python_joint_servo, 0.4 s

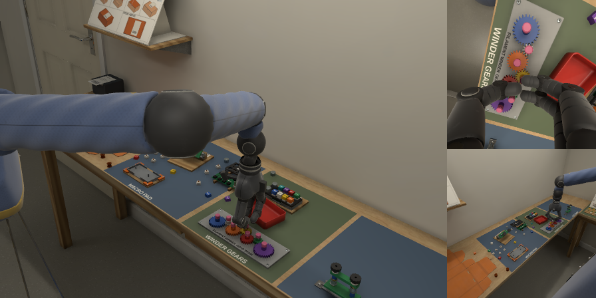R joints 108 49 -122 104 -70 7 105, 747 -365 853, 0 0 -100, 79 61 0, 0, tips 0 -11 156, 15 9 159, -15 9 159. Torso joints 646. Base. Camera 224 -1321 1699, 37 79 -49, 91 -42 1
arm.servo_j([1.891, 0.854, -2.132, 1.814, -1.221, 0.125, 1.834])
arm.gripper.move(0.000)
arm.move_thumb(0.000, -0.011, 0.156)
arm.move_index(0.015, 0.009, 0.159)
arm.move_middle(-0.015, 0.009, 0.159)
torso.move(0.646)
base.move(0.000, 0.000, 0.000)

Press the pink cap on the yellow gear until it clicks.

arm.servo_j([1.851, 0.845, -2.108, 1.800, -1.219, 0.107, 1.997])
arm.move_thumb(0.000, 0.002, 0.149)
arm.move_index(0.015, -0.003, 0.153)
arm.move_middle(-0.015, -0.003, 0.153)
